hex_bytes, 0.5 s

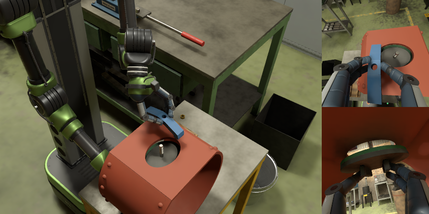R 9 919 622, 58 -63 -52, -57 14 -81, 43, tips 0 -29 144, 12 33 146, -12 31 147. L 14 786 695, 55 76 -34, -70 20 -69, 20, tips 0 18 144, 12 -18 146, -12 -19 147. Base. Camera 1169, 1 73 68, 100 -1 0

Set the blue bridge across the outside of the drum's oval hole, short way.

8517D183E7F175083CC578008008008008008008008008009BE9638B38BE84D7C8F69800800800800800800800800800800800800
